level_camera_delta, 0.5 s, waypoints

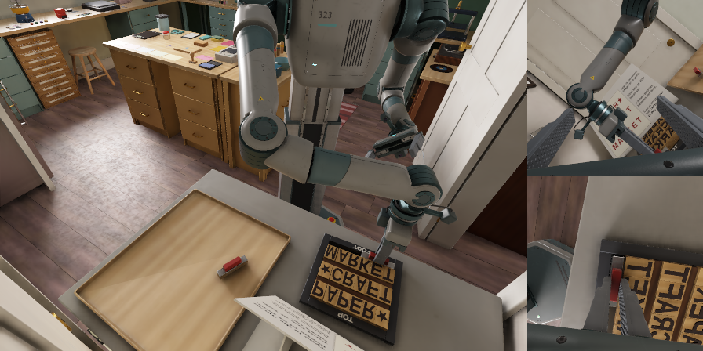R 326 646 414, -1 100 0, -43 -1 -90, 13. L 353 471 607, -54 -15 -83, -67 67 32, 128. Base. Camera 1530, 1 66 75, 100 -2 0

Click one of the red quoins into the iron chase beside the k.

R500513501500500499487 L499500500500500500500 B500500501
